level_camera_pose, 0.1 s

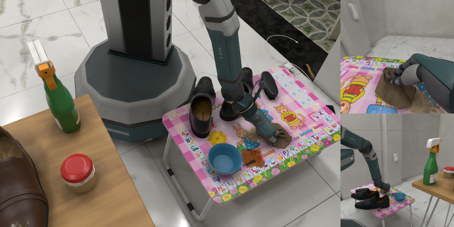R 380 898 582, 61 77 16, 28 -2 -96, 0, tips 15 39 126, 22 52 126, 4 55 126. Camera 1202, 0 80 60, 100 0 0
R595725396561577516528498404000t500500500i500500500m500500500

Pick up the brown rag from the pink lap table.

Rt501503499i499498500m500495499
